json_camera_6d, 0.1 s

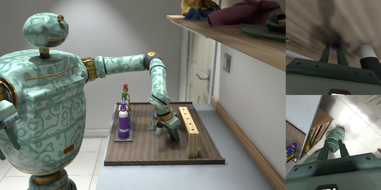R -351 144 687, 18 85 50, -63 49 -61, 32. L 139 185 1143, 35 79 50, -51 -28 81, 24. Base. Camera 570, 0 -95 -32
{"right": {"position": [-0.351, 0.144, 0.687], "rotation": [0.758, 0.205, -0.619, -0.628, 0.487, -0.607], "gripper": 0.032}, "left": {"position": [0.139, 0.185, 1.143], "rotation": [-0.781, 0.543, -0.309, -0.514, -0.278, 0.812], "gripper": 0.024}, "base": [0.000, 0.000, 0.000]}

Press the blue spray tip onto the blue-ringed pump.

{"right": {"position": [-0.351, 0.144, 0.687], "rotation": [0.758, 0.205, -0.619, -0.628, 0.487, -0.607], "gripper": 0.032}, "left": {"position": [0.139, 0.185, 1.143], "rotation": [-0.781, 0.543, -0.309, -0.514, -0.278, 0.811], "gripper": 0.000}, "base": [0.000, 0.000, 0.000]}
